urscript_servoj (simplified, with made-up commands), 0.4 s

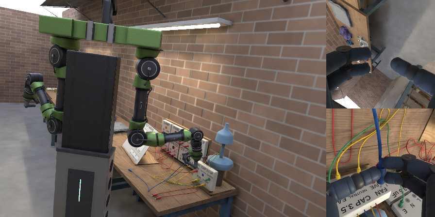R joints 76 -8 110 0 -89 -118, 239 -527 204, 53 25 -81, 54 64 55, 2, tips 0 -9 126, 12 11 130, -12 10 131. L joints 59 -4 139 0 -104 -91, 361 505 418, 75 -1 -66, -47 69 -55, 24, tips 0 21 130, 12 -20 131, -12 -20 130. Torso joints 822. Base. Camera -1217 -347 808, 98 1 -19, 4 -99 13
right: servoj([1.3284, -0.1423, 1.9280, 0.0045, -1.5573, -2.0573])
right: rq_move(251)
right: set_thumb([0.000, -0.009, 0.126])
right: set_index([0.012, 0.011, 0.130])
right: set_middle([-0.012, 0.010, 0.131])
left: servoj([1.0219, -0.0721, 2.4323, 0.0084, -1.8217, -1.5797])
left: rq_move(206)
left: set_thumb([0.000, 0.021, 0.130])
left: set_index([0.012, -0.020, 0.131])
left: set_middle([-0.012, -0.020, 0.130])
set_torso([0.822])
set_base([0.000, 0.000, 0.0000])

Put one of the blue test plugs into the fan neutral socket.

right: servoj([0.9814, 0.0100, 1.5236, -0.5568, -1.3505, -1.5886])
right: rq_move(255)
right: set_thumb([0.000, 0.009, 0.112])
right: set_index([0.012, -0.007, 0.119])
right: set_middle([-0.012, -0.009, 0.119])
left: rq_move(205)
left: set_thumb([0.000, 0.021, 0.129])
